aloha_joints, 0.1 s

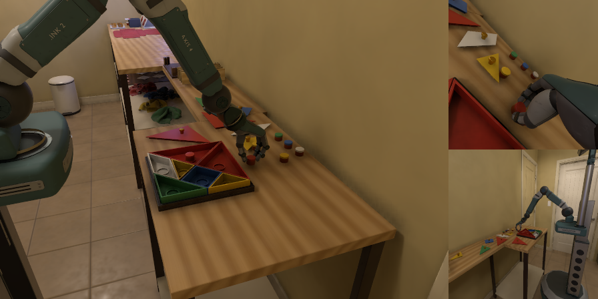R joints -5 43 109 -8 0, 630 61 30, 0 0 -100, 100 8 0, 22, tips 15 29 124, 21 66 125, 4 66 125. Torso joints 686. Base. Camera 266 -731 532, 29 83 -48, 94 -34 -1
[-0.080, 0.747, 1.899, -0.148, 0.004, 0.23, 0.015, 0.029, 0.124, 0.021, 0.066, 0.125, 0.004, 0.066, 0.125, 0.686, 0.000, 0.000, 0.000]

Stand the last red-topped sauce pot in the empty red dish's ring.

[-0.082, 0.666, 1.934, -0.104, 0.006, 0.07, 0.016, 0.035, 0.123, 0.021, 0.064, 0.124, 0.004, 0.064, 0.124, 0.686, 0.000, 0.000, 0.000]
